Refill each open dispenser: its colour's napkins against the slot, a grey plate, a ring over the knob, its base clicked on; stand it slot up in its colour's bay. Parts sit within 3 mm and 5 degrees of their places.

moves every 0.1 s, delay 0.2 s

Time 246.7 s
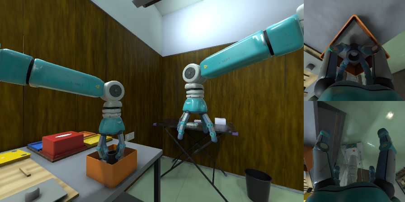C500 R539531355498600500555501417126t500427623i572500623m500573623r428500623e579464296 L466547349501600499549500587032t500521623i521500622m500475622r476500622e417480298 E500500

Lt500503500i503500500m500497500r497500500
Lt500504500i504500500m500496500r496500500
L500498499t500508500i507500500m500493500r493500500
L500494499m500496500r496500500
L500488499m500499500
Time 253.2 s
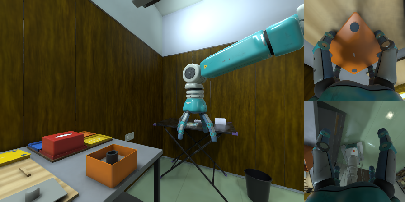C500 R539531355498600500555501417126t500427623i572500623m500573623r428500623e579465296 L322556298500600500592500461116t500564624i562500625m500435625r437500625e355475240 E500500

L509476502
L518469505500501500500
L532473510
L544482515500501500500
L550489517
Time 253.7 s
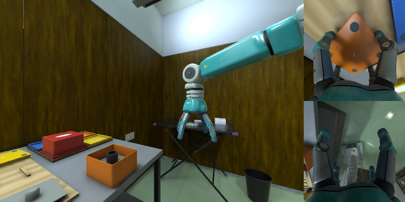C500 R539531355498600500555501417126t500427623i572500623m500573623r428500623e579465296 L326548299500600500592500460116t500564624i562500625m500435625r437500625e355471237 E500500

L551491518500501500500e503495508
L552492517
L552492517500501500500
L552493517
L551492518500501499500
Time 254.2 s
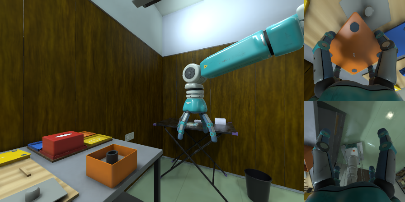C500 R539531355498600500555501417126t500427623i572500623m500573623r428500623e579464296 L352541309500600500591500459116t500564624i562500625m500435625r437500625e356467239 E500500

L552492518500502499500
L552493518500502500500
L552493517e512501528
L552492517500501500500e515499530
L552492517
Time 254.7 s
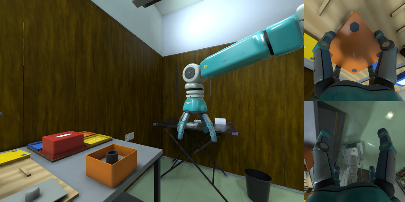C500 R538531355498600500555501417126t500427623i572500623m500573623r428500623e579464296 L381538319500600500590500456116t500564624i562500625m500435625r437500625e360469251 E500500

L551493517500501500500
L552492518
L552492518500501499500
L552492517500502499500
L551492517501502500500
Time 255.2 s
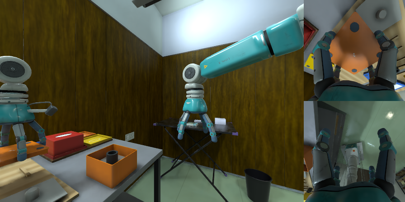C500 R539531355498600500555501417126t500427623i572500623m500573623r428500623e579464296 L409535329499600500589500455116t500564624i562500625m500435625r437500625e371470269 E500500

L551492517
L552493517500501500500e540498529
L551497517500501500500
L548501516
L538510513501501500500
